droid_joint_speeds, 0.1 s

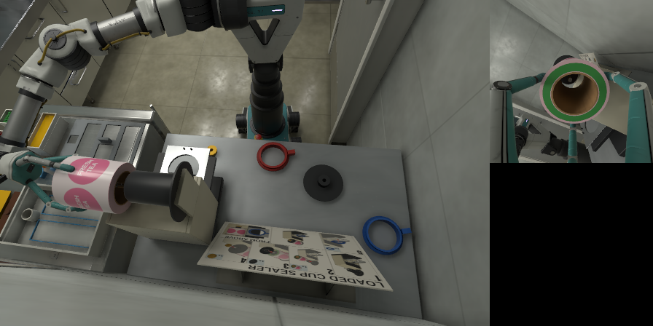R joints 109 72 -125 53 10 100 -110, 588 -438 345, 17 98 -8, 2 -8 -100, 111, tips 0 -59 199, 58 37 200, -47 32 200. Torso joints 248. Base. Camera 801 -5 887, -41 -9 -91, -2 100 -9

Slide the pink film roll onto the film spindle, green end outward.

[-0.02, 0.01, 0.01, 0.06, 0.04, -0.03, 0.00, 0.45, 0.000, 0.000, 0.000, 0.000, 0.000, 0.000, 0.000, 0.000, 0.000, 0.000, 0.000, 0.000, 0.00]
